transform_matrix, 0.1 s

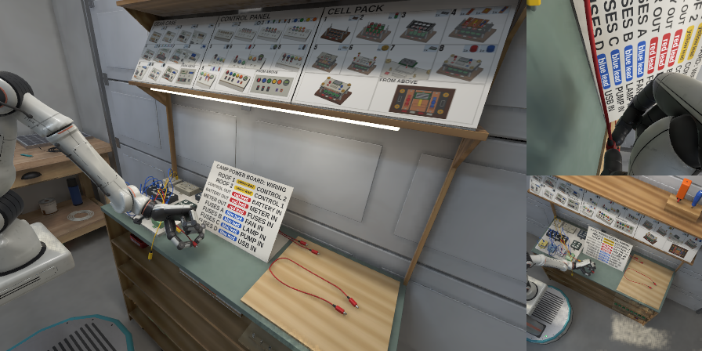R 453 -424 70, -11 -79 -60, 97 -22 11, 0, tips 24 51 154, 26 80 157, 9 64 89, -14 60 79, -31 60 72. Base. Camera 2 -977 662, 77 49 -40, 56 -83 6
matrix: 0.223 0.969 -0.109 0.453 0.571 -0.220 -0.791 -0.424 -0.790 0.114 -0.602 0.070; gripper: 0.000; thumb: 0.024 0.051 0.154; index: 0.026 0.080 0.157; middle: 0.009 0.064 0.089; ring: -0.014 0.060 0.079; little: -0.031 0.060 0.072
base: 0.000 0.000 0.000

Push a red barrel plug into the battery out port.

matrix: 0.274 0.956 -0.101 0.460 0.534 -0.239 -0.811 -0.447 -0.800 0.168 -0.577 0.102; thumb: 0.025 0.057 0.152; index: 0.027 0.074 0.154; ring: -0.015 0.062 0.079
